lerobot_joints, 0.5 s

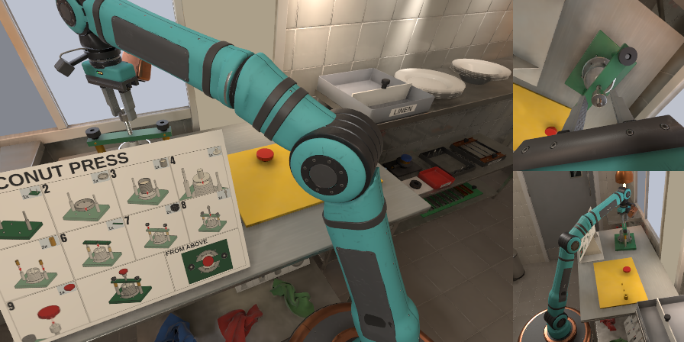R joints -37 20 58 0 102 84, 684 468 217, 0 0 -100, 73 68 -1, 42. Base. Camera 4 398 533, 70 -30 -64, -39 -92 1
{"j1.pos": -36.9, "j2.pos": 20.2, "j3.pos": 58.4, "j4.pos": 0.0, "j5.pos": 101.5, "j6.pos": 84.2, "grip.pos": 38, "forward.pos": 0.0, "left.pos": 0.0, "turn_left.pos": 0.0}

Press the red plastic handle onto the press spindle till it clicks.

{"j1.pos": -33.1, "j2.pos": 14.9, "j3.pos": 65.2, "j4.pos": -5.3, "j5.pos": 98.0, "j6.pos": 69.7, "grip.pos": 74, "forward.pos": 0.0, "left.pos": -0.1, "turn_left.pos": 0.0}
